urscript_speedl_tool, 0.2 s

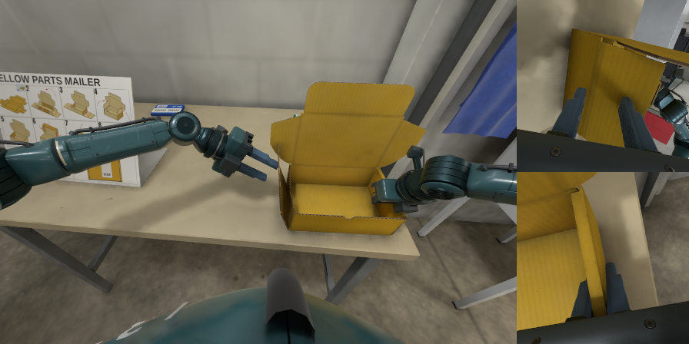R 324 437 345, 1 89 46, 100 1 -4, 9. L 22 345 365, 85 52 -4, 52 -85 -3, 40. Base. Head 6 44. Camera 460, 0 69 72, 100 0 0

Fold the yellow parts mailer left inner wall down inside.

speedl(in_tool([0.000, 0.000, 0.000, 0.00, 0.00, 0.00]), a=5) # right
rq_move(255) # right
speedl(in_tool([0.001, 0.043, 0.097, 0.11, 0.01, -0.01]), a=5) # left
rq_move(134) # left
set_base([0.000, 0.000, 0.00])
set_head([0.00, 0.00])
